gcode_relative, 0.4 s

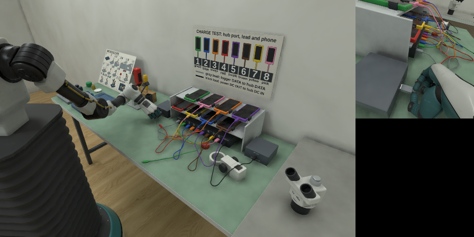R 491 -485 765, 32 -30 -90, -68 -73 0, 0, tips 17 34 106, 19 53 107, 7 44 73, -10 40 64, -21 39 58. Base. Camera -634 -709 1442, 85 8 -52, 7 -100 -4

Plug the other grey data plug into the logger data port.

G91 G1 X0.9 Y0.0 Z2.2
M100 (thumb) 0.0 3.0 -1.8
M100 (index) 0.2 -2.8 -1.8
M100 (middle) 0.1 0.1 -2.7
M100 (ring) 0.1 -0.1 -3.4
M100 (little) 0.4 0.7 -2.3
